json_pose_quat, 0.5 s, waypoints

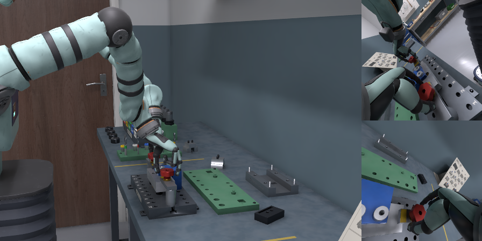R 485 -86 112, -1 -1 -100, 80 -60 0, 30, tips 13 10 105, 13 68 106, 6 36 57. L 484 90 112, 0 0 -100, -6 100 0, 30, tips 13 -10 104, 12 -68 105, 6 -37 57. Base. Camera 205 -1237 500, 26 94 -20, 96 -27 -1
{"right": {"position": [0.485, -0.086, 0.112], "rotation": [0.003, 0.896, 0.444, -0.007], "gripper": 0.030, "thumb": [0.013, 0.010, 0.105], "index": [0.013, 0.068, 0.106], "middle": [0.006, 0.036, 0.057]}, "left": {"position": [0.484, 0.090, 0.112], "rotation": [0.002, 0.030, -1.000, 0.000], "gripper": 0.030, "thumb": [0.013, -0.010, 0.104], "index": [0.012, -0.068, 0.105], "middle": [0.006, -0.037, 0.057]}, "base": [0.000, 0.000, 0.000]}

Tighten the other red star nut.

{"right": {"position": [0.485, -0.087, 0.112], "rotation": [-0.002, 0.516, 0.857, -0.004], "gripper": 0.031, "thumb": [0.013, 0.008, 0.105], "index": [0.013, 0.069, 0.106], "middle": [0.006, 0.036, 0.061]}, "left": {"position": [0.485, 0.088, 0.113], "rotation": [0.002, 0.564, -0.826, 0.000], "gripper": 0.031, "thumb": [0.013, -0.009, 0.104], "index": [0.012, -0.069, 0.105], "middle": [0.005, -0.037, 0.062]}}
